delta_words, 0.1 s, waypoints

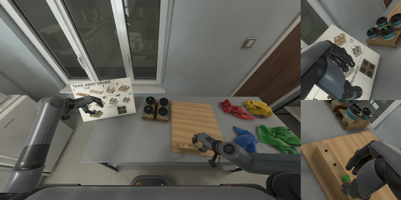R 287 639 194, 0 100 0, -35 0 94, 27, tips 17 25 123, 26 69 125, 6 69 124, -13 40 67. L -341 519 379, 21 97 13, -60 23 -77, 44, tips 17 -17 124, 26 -77 124, 6 -77 124, -15 -77 121. Base. Head 0 49. Camera 723, 0 75 66, 100 0 0

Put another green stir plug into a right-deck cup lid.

R down 6 tipaway 0 open 1t500500500i500500499m500500500r500500500 L near 1 tipaway 0 open 1t500500500i500501500m500501500r500500500 B500500500 E496500
